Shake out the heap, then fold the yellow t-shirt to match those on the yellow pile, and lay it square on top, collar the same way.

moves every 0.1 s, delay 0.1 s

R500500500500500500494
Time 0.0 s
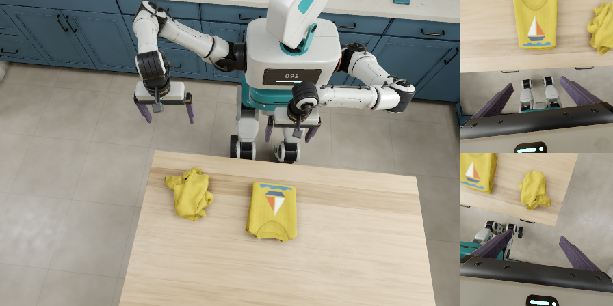C566 R454708368500600500400500500128e439668436 L553731362500600500400500501128e625681374

R501505499499501500500
R503512497497502501482
R505520494494504501500
R507527492491506501487
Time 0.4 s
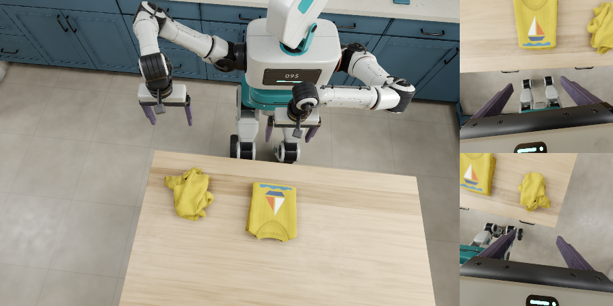C566 R455712367499600497400499503110e438669437 L553731362500600500400500501128e625681374

R507532492490506502500
R507533491490506502489
R508532491491506502500
R508532491491506502488
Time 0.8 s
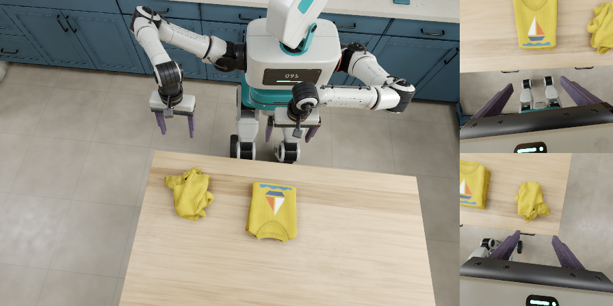C566 R458726363495598482401498513086e432677442 L553731362500600500400500501128e625681374

R507532491490506501500
R507532491490506501488
R508532492491507502500
R508532492491507502489
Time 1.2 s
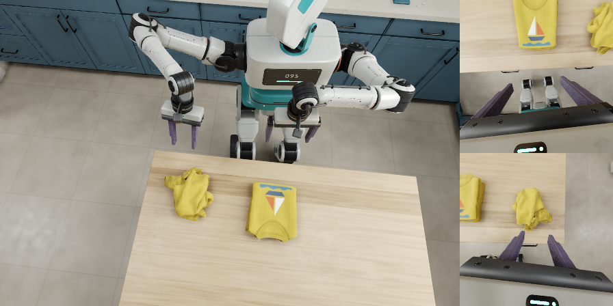C566 R461740359490595469403498523062e428685443 L553731362500600500400500501128e625681374

R508532491490506502500
R507531491490506502494
R507527493492505501500
R506520495494503500500
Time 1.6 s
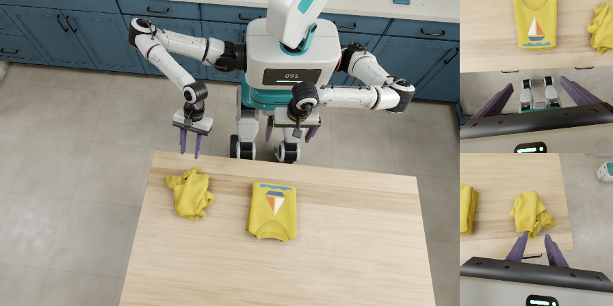C566 R465754356484589457405498532045e426688441 L553731362500600500400500501128e625681374

R503512497496502500500
hold
hold
R500500499
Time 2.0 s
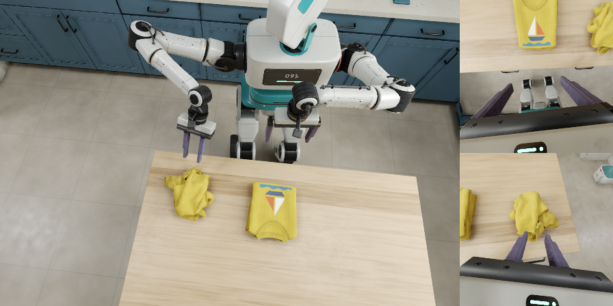C566 R466758355483587453406500535045e426689439 L553731362500600500400500501128e625681374

R501502498
R501503496500500500497
R502505494
R502507493
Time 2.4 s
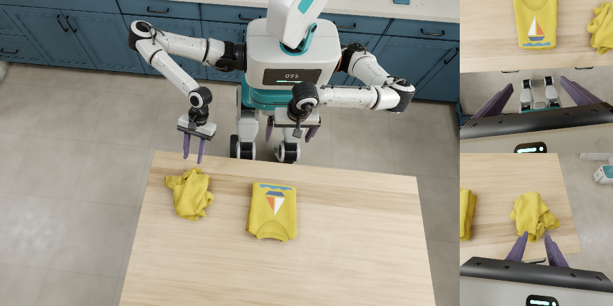C566 R466759353483587453406500535045e426688438 L553731362500600500400500501128e625681374

R503507491
R503507491500500500497
R503507492
R503507492
